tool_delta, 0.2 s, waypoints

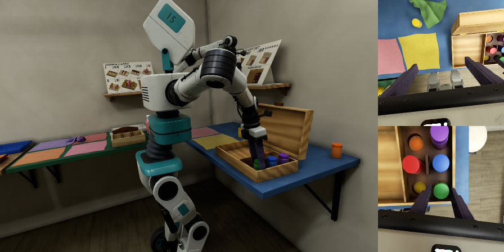R 268 366 767, 17 99 3, 17 0 -99, 51. L 247 72 1173, 0 100 0, 39 0 -92, 128. Base. Camera 1234, -2 23 97, 100 8 0

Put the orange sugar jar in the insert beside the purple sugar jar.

R501500493500500500505 L500500500 B500500500
